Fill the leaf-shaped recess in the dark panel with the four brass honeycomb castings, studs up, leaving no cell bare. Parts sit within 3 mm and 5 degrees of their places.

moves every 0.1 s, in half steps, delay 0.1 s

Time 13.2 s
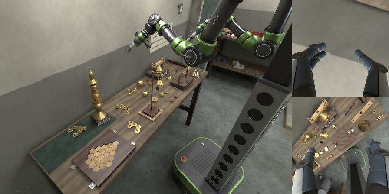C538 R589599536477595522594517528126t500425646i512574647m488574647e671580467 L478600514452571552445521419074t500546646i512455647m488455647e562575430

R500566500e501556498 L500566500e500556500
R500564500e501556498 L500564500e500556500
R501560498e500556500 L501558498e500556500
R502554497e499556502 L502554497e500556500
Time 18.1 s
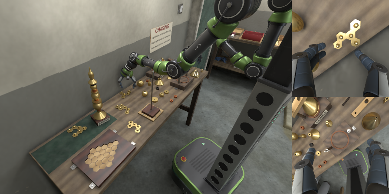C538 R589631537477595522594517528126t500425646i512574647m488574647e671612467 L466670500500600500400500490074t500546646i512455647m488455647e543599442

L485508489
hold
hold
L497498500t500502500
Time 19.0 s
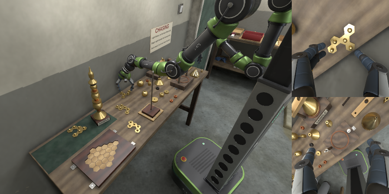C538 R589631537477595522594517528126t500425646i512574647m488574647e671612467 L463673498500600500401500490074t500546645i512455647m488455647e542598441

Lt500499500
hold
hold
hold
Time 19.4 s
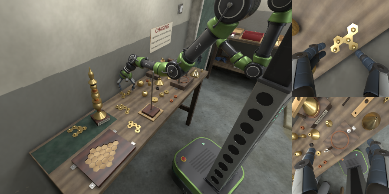C538 R589631537477595522594517528126t500425646i512574647m488574647e671612467 L465672498500600500400500490075t500547645i512455647m488455647e543599441

Lt500510501i500509500m500509500
L501498498t500511500i500512500m500513500
Lt500511500i500512500m500512500
Li500511500
Li500510500
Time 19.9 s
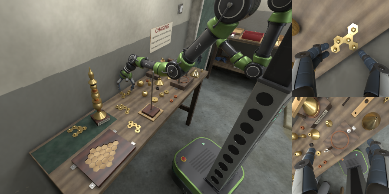C538 R589631537477595522594517528126t500425646i512574647m488574647e671612467 L465672498500600500400500490074t500557646i512465647m488466647e543599441

Li500509500
Lt500501500
hold
hold
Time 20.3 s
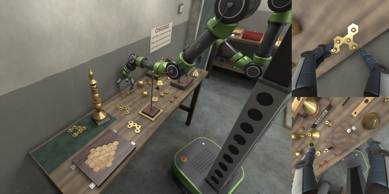C538 R589631537477595522594517528126t500425646i512574647m488574647e671612467 L465672498500600500400500490071t500560646i512476647m488468647e543599441

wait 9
L501504498501500498500
L501512498501500496500
L501522498
L501530498501500496500
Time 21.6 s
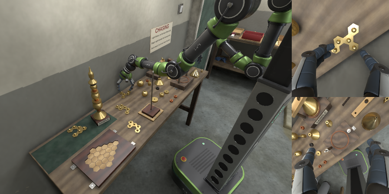C538 R589631537477595522594517528126t500425646i512574647m488574647e671612467 L465674498502600500401502490070t500560646i512477647m488468647e543599441

L503528500
L503522500
L503514500
hold
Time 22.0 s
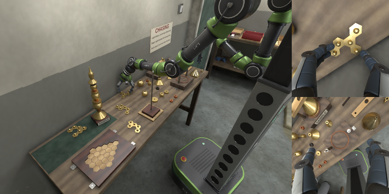C538 R589631537477595522594517528126t500425646i512574647m488574647e671612467 L465678498503600500401503490070t500560646i512477647m488468647e541598442

hold
L501498498
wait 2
Lt500490500i500508500m500509500
hold
Li500508500
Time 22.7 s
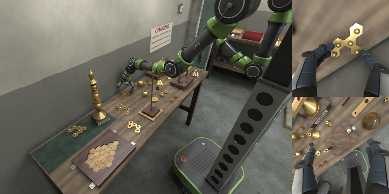C538 R589631537477595522594517528126t500425646i512574647m488574647e671612467 L465679498503600500401503490067t500558646i512479647m488470647e541597442

Lt500489499i500509498m500509498
Lt500486500i500510498
Lt500483500i500512497
Lt500480500i500513496
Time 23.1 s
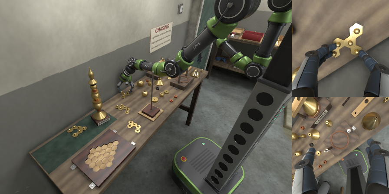C538 R589631537477595522594517528126t500425646i512574647m488574647e671612467 L465679498503600500401503490060t500555645i512482648m488473648e541597442

hold
Lt500480500
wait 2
L501470498
L504438498500500503500
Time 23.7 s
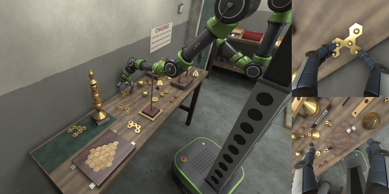C538 R589631537477595522594517528126t500425646i512574647m488574647e671612467 L465679498503600500401503490060t500554645i512482648m488472648e541597442

L507404493506500509500
L514384488511500513500
L524374480517500520500
L529370477523500526500
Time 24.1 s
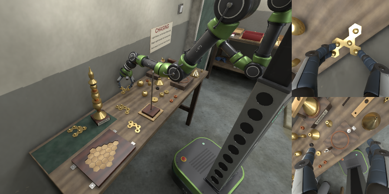C538 R589631537477595522594516528126t500425646i512574647m488574647e671612467 L466665497499600504400499490060t500553645i512481649m488471648e546601438

L534370473526500532500
L537372470527500534500
L538376468529500536500
L538378468530500537500
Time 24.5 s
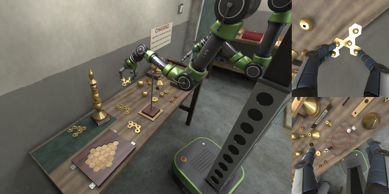C538 R589631537477595522594517528126t500425646i512574647m488574647e671612467 L471644494482597518402483489060t500553645i512481649m488471648e557608427

L538380468530500537500
L537382470530500537500
L537390470529500536500
L534398473528500533500
